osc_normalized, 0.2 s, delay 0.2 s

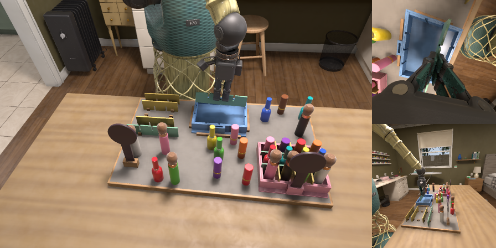R 640 27 105, -2 -5 -100, -96 27 0, 3. Camera 1295 -151 679, -69 6 -72, 13 99 -5

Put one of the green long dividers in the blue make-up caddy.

[0.001, -0.001, -0.015, 0.000, 0.000, 0.000, 0.99]
